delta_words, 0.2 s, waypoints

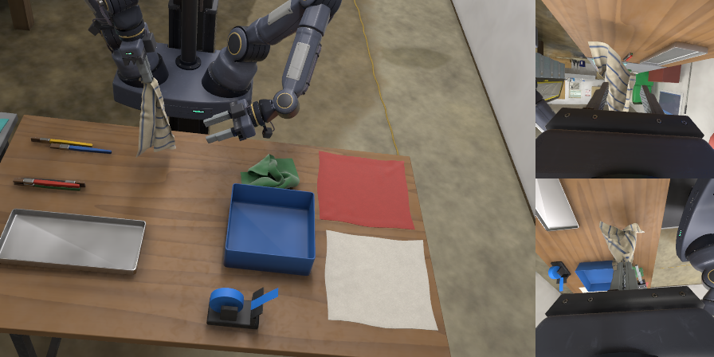R -194 900 1161, 25 97 -1, 3 0 100, 2. L -29 1068 1165, -90 40 -15, 16 -1 -99, 57. Base. Camera 1248, 9 73 68, 99 -12 0

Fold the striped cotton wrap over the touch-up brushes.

R right 0 close 2 L left 27 down 1 near 7 tipnear 1 ccw 5 tipleft 5 close 7 B500500500
